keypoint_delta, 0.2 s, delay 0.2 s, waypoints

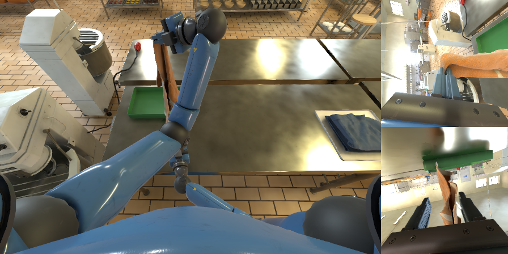R -72 713 364, -18 16 97, -98 0 -18, 62. L -112 277 538, -74 41 54, 31 91 -27, 4. Base. Head 0 57. Camera 854, 0 84 54, 100 0 0

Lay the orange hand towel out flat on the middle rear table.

R491495523490504499501505498 L499500500500497501503505499 B500499500 E500500
